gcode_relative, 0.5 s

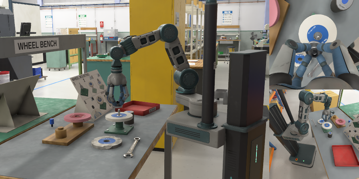R 440 237 170, 0 0 -100, -97 -26 0, 28, tips 0 -24 156, 23 0 157, 0 23 157, -24 0 156. Base. Camera -749 1356 550, 68 -71 -19, -73 -69 -1

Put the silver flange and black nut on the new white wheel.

G91 G1 X10.8 Y-21.0 Z-13.7 A-0.6 B-0.1 C5.7 S13.0
